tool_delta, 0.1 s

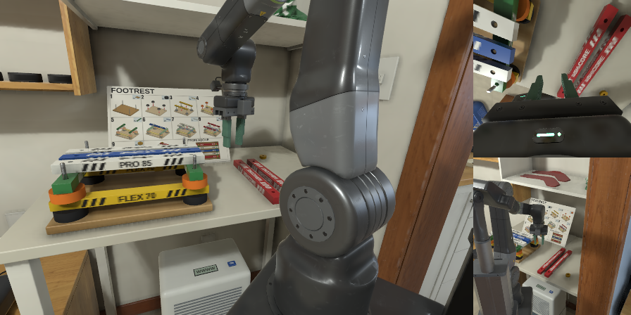R -4 147 610, -1 100 -1, 69 1 73, 37. Base. Camera 286, 1 30 95, 100 -4 0

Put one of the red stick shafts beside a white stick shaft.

R486547510499500530500 B500500500
